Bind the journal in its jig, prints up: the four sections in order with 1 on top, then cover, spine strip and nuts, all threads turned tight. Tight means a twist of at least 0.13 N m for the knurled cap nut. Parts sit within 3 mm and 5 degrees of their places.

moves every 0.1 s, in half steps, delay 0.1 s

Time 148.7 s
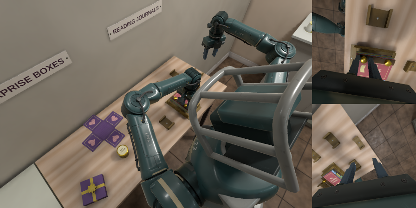C556 R572664445500600500592500539050e629621398 L534690380499600499426500568025e478620333

L500500500500386500500
L501500501500386500500
L500500500497386500500
L500500500497386500500
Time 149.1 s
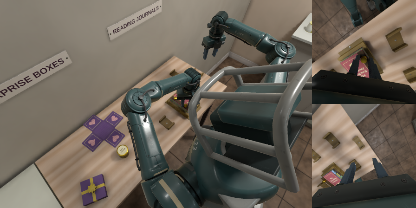C556 R572664445500600500592500539050e629621398 L534690380500600499400500491025e480616333

L500500500500386500500
L501500499500386500500
L501500499499386501500
L501500501499400501484
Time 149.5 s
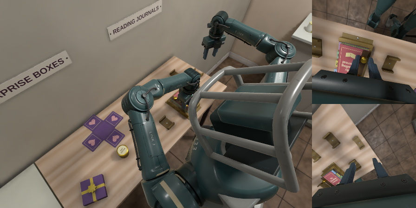C556 R572664445500600500592500539050e629621398 L534690380501600500439500420025e481612332

L500500503500478500500
L500498500500562500500
L499500499500606500500e487520504
L500500500501614499500
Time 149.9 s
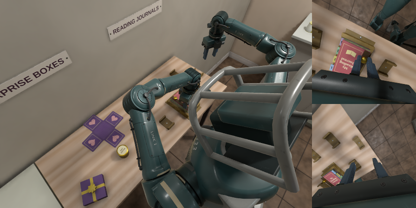C556 R572664445500600500592500539050e629621398 L534690380501600499438500421017e482611332

L499500501501614499500
L499500501501614499500
L499500501501614499500
L499500499500614500500
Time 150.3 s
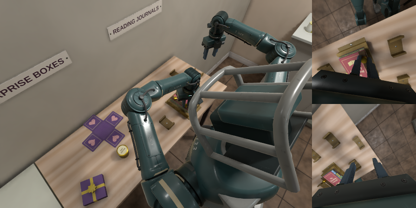C556 R572664445500600500592500539050e629621398 L534690380500600499400500493017e480615333

L499500501501614499500
L499500501501614499500
L497500500501616499500
L500500500500614500500e497508500
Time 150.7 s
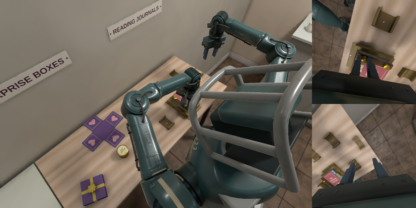C556 R572664445500600500592500539050e629621398 L534690380500600499427500569017e478620333

L500500500500614500500
L500500500500614500500
L497500500501616499500
L497500500501616499500
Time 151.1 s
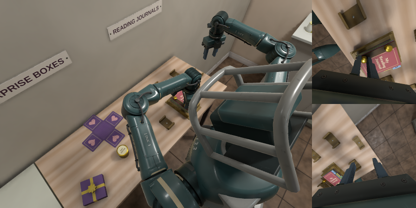C556 R572664445500600500592500539050e629621398 L534690380499600499502501600017e478622334

L499500501500614500500
L500502500500614500500
L500502500500614500500
L497500500501614499500
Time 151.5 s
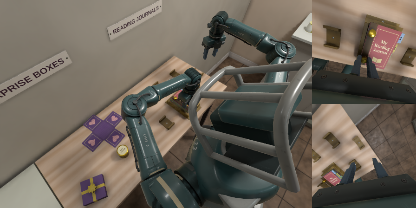C556 R572664445500600500592500539050e629621398 L534690380499600500575500566017e476626334

L497500500501614499500
L497500500501616501500
L499500501501614501500
L499500501501606501500
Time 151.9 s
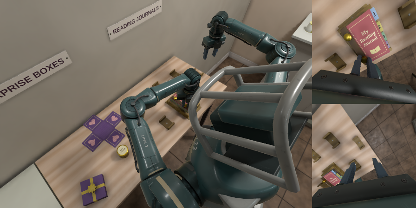C556 R572664445500600500592500539050e629621398 L534690380500600501599500488017e475628334

L497500500500568500500
hold
L497500500500504500500
hold
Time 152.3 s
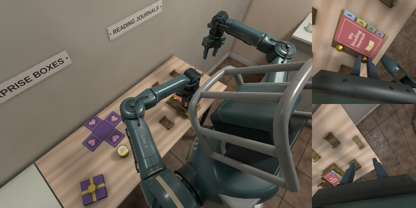C556 R572664445500600500592500539050e629621398 L534690380501600501586500450017e475630334

L499500501500492503510
L499500501499454501508e506486500
L497500500499410501500
L501500499500388500500
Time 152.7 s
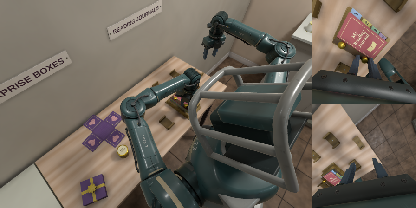C556 R572664445500600500592500539050e629621398 L534690380500600501595500469025e475629334

L501500499500386500500
L501500499500386500500
L500500500499386501500
L500500500499386501500
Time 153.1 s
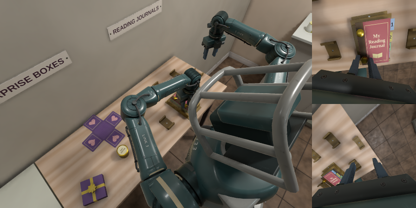C556 R572664445500600500592500539050e629621398 L534690380499600501587500550025e476626334

L500500500500384500500
L500500500500384500500
L500500500500386500500
L501500499499386499500
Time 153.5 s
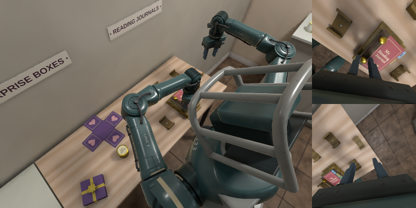C556 R572664445500600500592500539050e629621398 L534690380499600500521500598025e477624334

L501500499500386500500
L500500500500386500500
L500500500500386500500
L500500500499386501500
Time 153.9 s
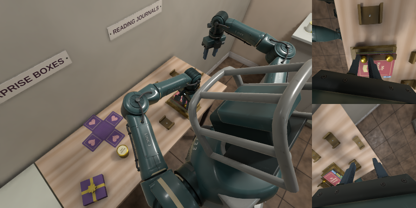C556 R572664445500600500592500539050e629621398 L534690380500600500442500582025e478621333

L500500500499386501500
L501500501500386500500
L500500500500384500500e507474496
L500500500500384500500
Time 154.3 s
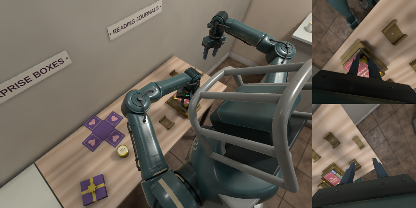C556 R572664445500600500592500539050e629621398 L534690380500600499401500512025e479618333

L500500500500386500500
L500500500499386499500
L501500499499386499500
L501500499499386501500
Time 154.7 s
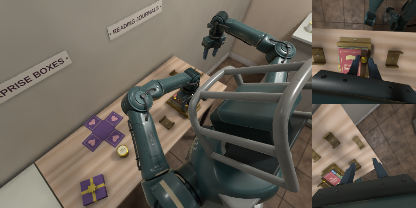C556 R572664446500600500592500539050e629621398 L534690380501600500425501434025e481613332

L501500501499402501484
L501500501500478500500
L500500500500562500500
L499500499500606500500
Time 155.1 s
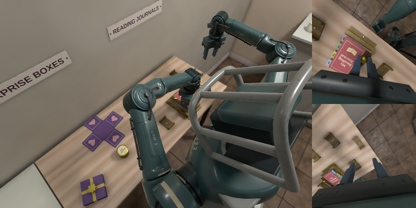C556 R572664445500600500592500539050e629621398 L534690380501600500455500411018e483609332

L497500500501614499500
L499500501501614499500
L500500500500614500500
L500500500500614500500
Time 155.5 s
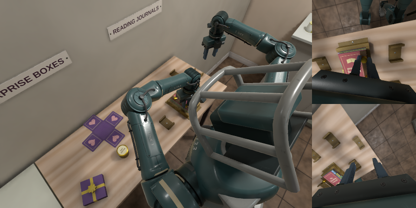C556 R572664445500600500592500539050e629621398 L534690380501600499404500472018e480615332

L499500501501614499500
L497500500501616499500
L499500501501616499500
L499500501500614500500e494512500
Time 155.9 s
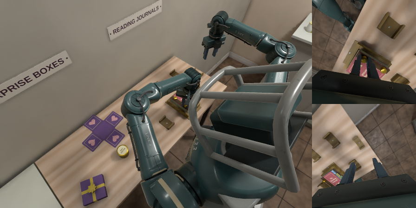C556 R572664445500600500592500539050e629621398 L534690380500600499415500553018e478619333

L499500501500614500500
L499502501501614499500
L499502501501614499500
L497500500500614500500
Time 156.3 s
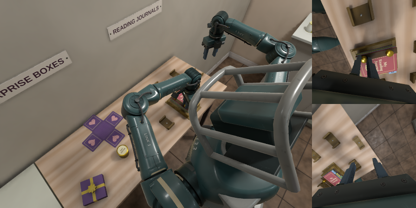C556 R572664445500600500592500539050e629621398 L534690380499600500481500598018e478622334

L497500500500614500500
L497500500500614500500
L497500500503616500500
L499500501503614500500
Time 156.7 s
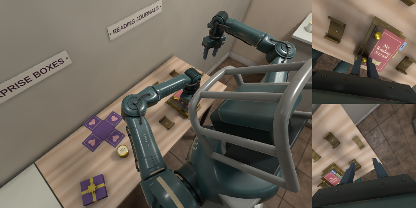C556 R572664445500600500592500539050e629621398 L534690380499600500560500580018e477626334

L499500501501614501500
L499500501500614500500e500500500
L499502501500614500500
L499502501501614501500
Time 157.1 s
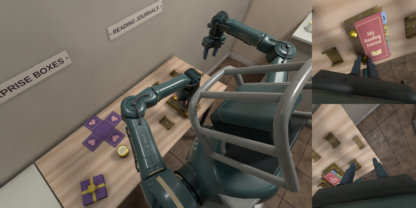C556 R572664445500600500592500539050e629621398 L534690380500600501600500509018e476627334

L499502501501608501500
L497500500500570500500
L497500500
L497500500500504500500
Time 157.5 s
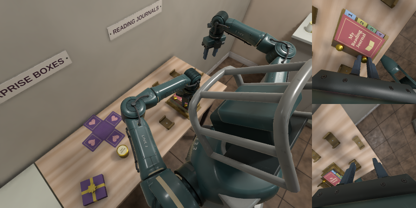C556 R572664445500600500592500539050e629621398 L534690380500600501586500450018e476629334

hold
L497500500500492500510
L497500500500452500508
L500500500500410500500
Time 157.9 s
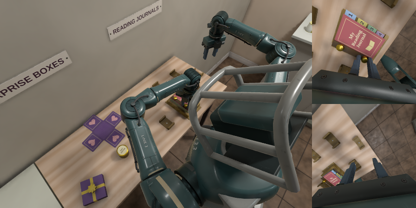C556 R572664445500600500592500539050e629621398 L534690380500600501589500454025e475629334

L503500500500390500500
L501500499499386501500
L500500500497386500500
L500500500500386500500
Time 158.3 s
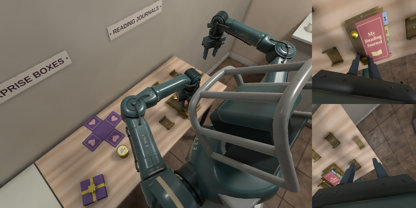C556 R572664445500600500592500539050e629621398 L534690380499600501595501531026e476627334

L500500500500386500500
L501500499500386500500
L500500500500386500500
L500500500500386500500
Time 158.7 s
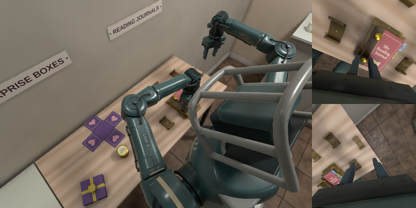C556 R572664445500600500592500539050e629621398 L534690380499600500541500591026e477625334

L500500500499386499500
L501500499499386499500
L500500500499384501500e507482499
L500500500499384501500
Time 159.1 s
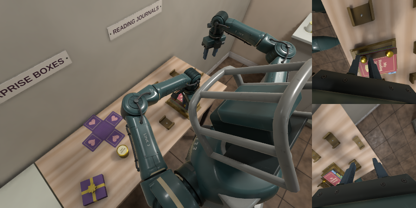C556 R572664445500600500592500539050e629621398 L534690380500600499461500592026e477623334

L500500500500386500500
L500502500500386500500
L500500500500386500500
L501500499499386501500
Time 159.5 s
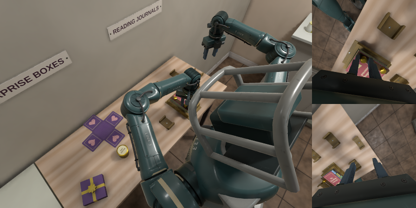C556 R572664445500600500592500539050e629621398 L534690380500600499405500532026e478619333

L501500499497386500500e510476496
L501500501500386500500
L500500503500386500500
L500500500500384500500
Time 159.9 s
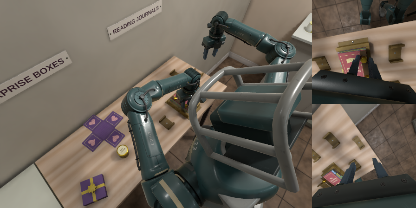C556 R572664445500600500592500539050e629621398 L534690380501600500412500452026e480615332

L500500500499386501500
L501500499499400501484
L500500500500478500500
L500500500501562499500
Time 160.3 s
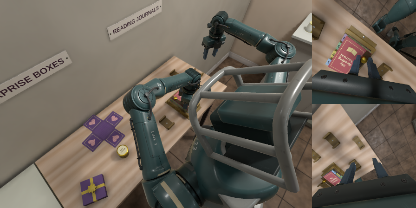C556 R572664445500600500592500539050e629621398 L534690380500600500467500406018e483610332

L500500500500606500500
L500500500500614500500
L500500500500616500500
L499500499501616499500
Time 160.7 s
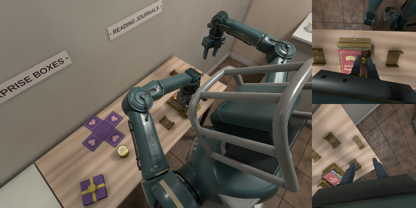C556 R572664446500600500592500539050e629621398 L534690380500600499412500453017e481614332

L499500499501614499500
L497500500500614500500
L499500501500614500500
L500500500500614500500
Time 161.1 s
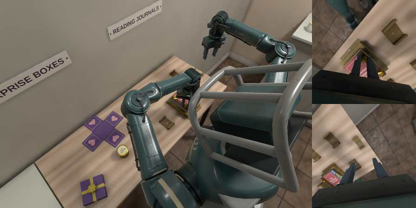C556 R572664445500600500592500539050e629621398 L534690380500600499406500534017e479619333

L500500500500614500500
L499500501500614500500e496512501
L499500501501614499500
L497500500500614497500
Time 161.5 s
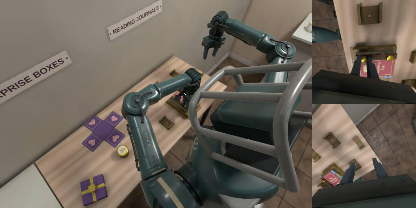C556 R572663445500600500592500539050e629621398 L534690380499600500462500592017e478622334

L499500501500614500500
L499500501500616500500
L499500501500616500500
L499500501501614499500
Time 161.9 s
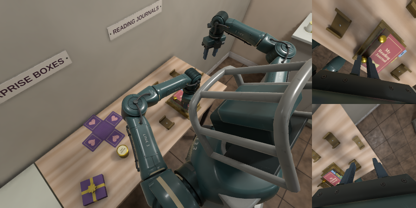C556 R572664445500600500592500539050e629621398 L534690380499600500543501590017e477625334

L499502501503614500500
L499500501503614500500
L499500501500614500500
L499500501500614500500e500502500
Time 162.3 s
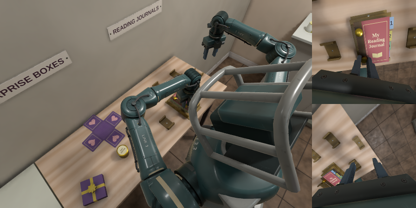C556 R572664445500600500592500539050e629621398 L534690380500600501596500530017e476628334

L499502501503616500500
L499500501503608500500
L499500501500568500500
L499500501500526500500
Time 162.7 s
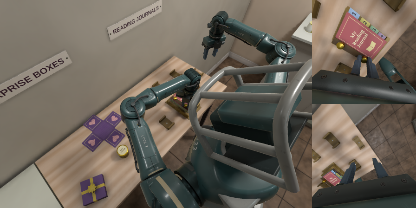C556 R572664445500600500592500539050e629621398 L534690380500600501589500454017e475629334

hold
hold
L497500500500452500510
L497500500499406501508
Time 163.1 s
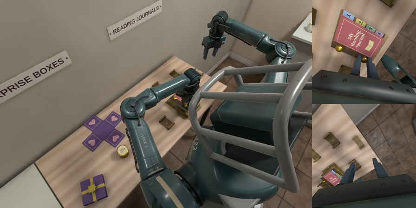C556 R572664445500600500592500539050e629621398 L534690380500600501588500452017e475629334

L500500500499386501500
L503500500500386500500
L501500499500384500500
L499500499500384500500
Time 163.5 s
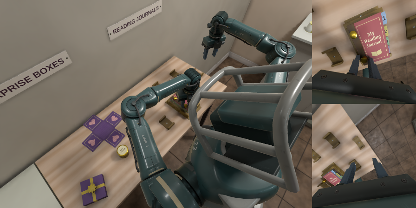C556 R572664445500600500592500539050e629621398 L534690380499600501595500531025e476628334

L500500500500386500500
L500500500500386500500
L500500500497386500500
L501500499497386500500
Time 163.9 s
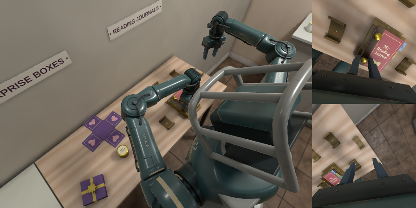C556 R572664445500600500592500539050e629621398 L534690380499600500541500591025e476626334

L501500499500386500500
L500500500501386501500e504482499
L500500500500386500500
L501500501499386499500
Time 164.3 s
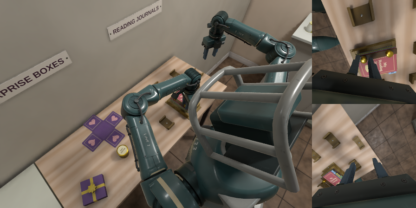C556 R572663445500600500592500539050e629621398 L534690380499600500460500592025e477623334

L501500501500386500500
L500500500499386501500
L501500499499386501500e508478497
L500500500500386500500
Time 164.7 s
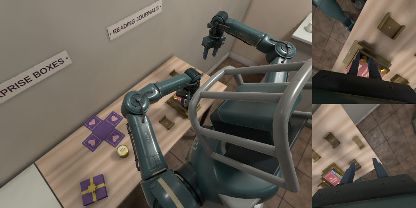C556 R572664445500600500592500539050e629621398 L534690380500600499405500533025e478620333

L500500500500384500500
L500500500499386499500
L500500500499386499500
L500500500499386501500
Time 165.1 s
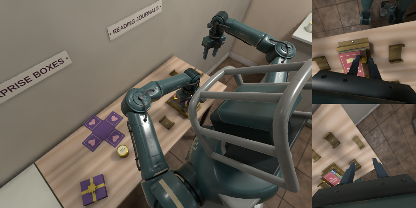C556 R572664445500600500592500539050e629621398 L534690380501600499412501452025e480616333

L500500500499384501500
L501500501500400500484
L500500500500478500500
L501500499500564500500
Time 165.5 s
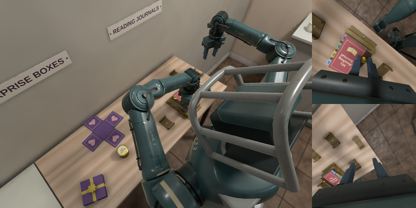C556 R572664445500600500592500539050e629621398 L534690380501600500467501406018e482611332

L500500500500606500500
L500500500500614500500
L499500499500614500500
L499500499501616499500
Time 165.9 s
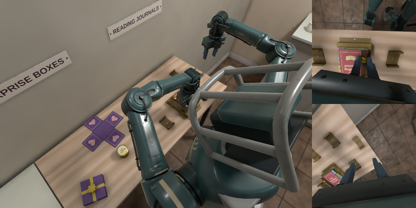C556 R572664446500600500592500539050e629621398 L534690380500600499412500453017e480615333

L499500499501614499500
L500500500500614500500e497514503
L500500500500614500500
L497500500500614500500
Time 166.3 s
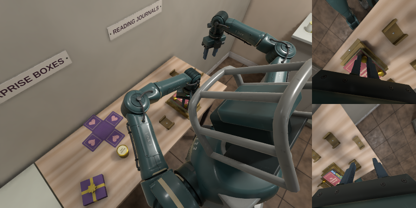C556 R572664446500600500592500539050e629621398 L534690380500600499406500534017e478619333

L497500500501616499500
L497500500500616500500
L497500500500614500500
L499500501500614500500
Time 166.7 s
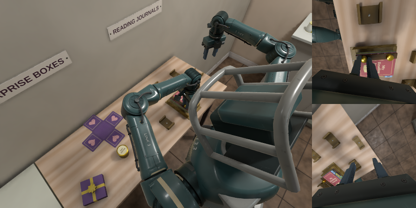C556 R572664445500600500592500539050e629621398 L534690380499600500462500593017e477622334

L499502501500614500500
L499502501500614500500
L497502500501614499500
L497500500501614499500
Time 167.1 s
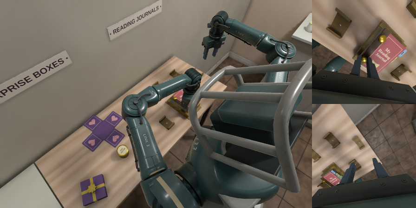C556 R572664445500600500592500539050e629621398 L534690380499600500543501591017e477626334

L497500503500614500500
L497500503501614501500e500500500
L499502501503616500500
L499500501501614499500
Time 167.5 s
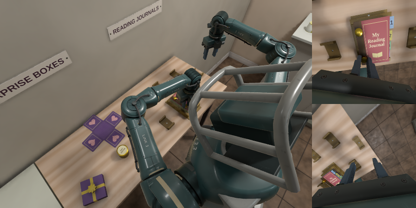C556 R572664445500600500592500539050e629621398 L534690380499600501596500529017e476627334

L499500501500614500500
L499500501501606499500
L499500501501568499500
L499500501500526500500
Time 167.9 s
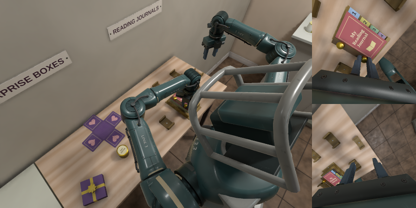C556 R572664445500600500592500539050e629621398 L534690380500600501589500454017e475629334

hold
hold
L499502501501454501510
L499502501500408500508
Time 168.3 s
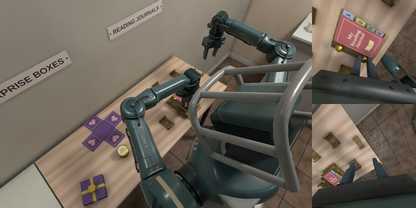C556 R572664445500600500592500539050e629621398 L534690380500600500588500452017e475629334

L499500501500386500500
L500498500500384500500
L501500499500386500500
L501502499499386501500
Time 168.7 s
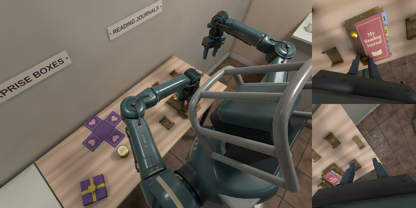C556 R572664445500600500592500539050e629621398 L534690380499600501595500531025e475628334

L500500500499384501500
L501500501500384500500
L500500500500386500500
L500500500500386500500
